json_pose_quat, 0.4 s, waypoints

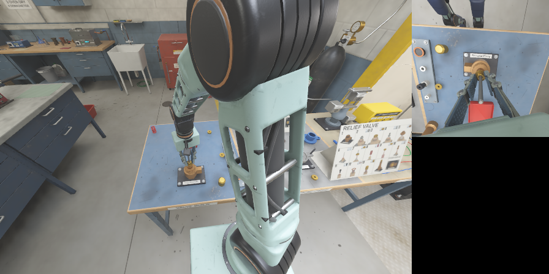R 382 161 1030, 0 0 -100, -32 95 0, 28. Base. Camera 0 126 1576, 69 -8 -72, -11 -99 0
{"arm": {"position": [0.382, 0.161, 1.030], "rotation": [0.001, -0.161, 0.987, 0.001], "gripper": 0.028}, "base": [0.000, 0.000, 0.000]}

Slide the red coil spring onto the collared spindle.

{"arm": {"position": [0.381, 0.161, 1.163], "rotation": [0.000, -0.160, 0.987, 0.000], "gripper": 0.029}}
